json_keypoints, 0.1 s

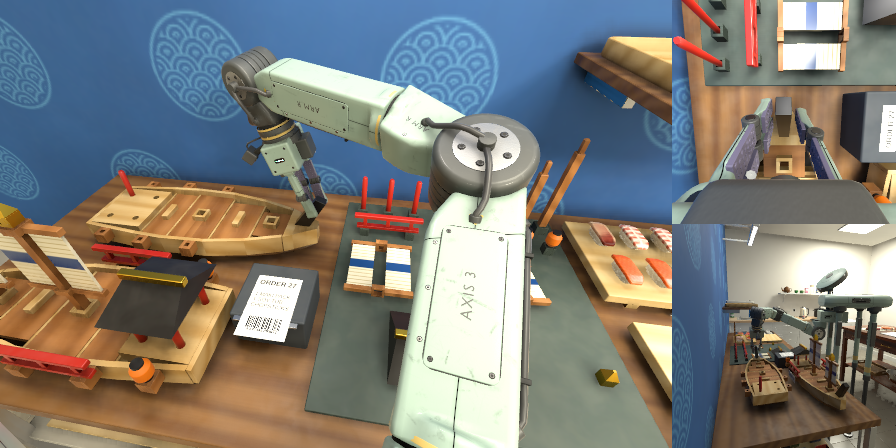R 655 327 122, 11 -31 -94, -94 -33 -1, 29. Base. Head 29 40. Camera 231 41 499, 67 37 -65, 48 -88 0
{"arm": {"points": [641.7, 364.1, 235.4, 678.6, 334.7, 122.3, 632.2, 318.6, 122.0]}, "base": [0.0, 0.0, 0.000], "head": [0.501, 0.701]}

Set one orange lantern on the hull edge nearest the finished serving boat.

{"arm": {"points": [638.3, 372.5, 262.4, 680.4, 344.9, 149.4, 623.6, 325.2, 149.0]}, "base": [-0.1, -0.1, 0.000], "head": [0.502, 0.700]}
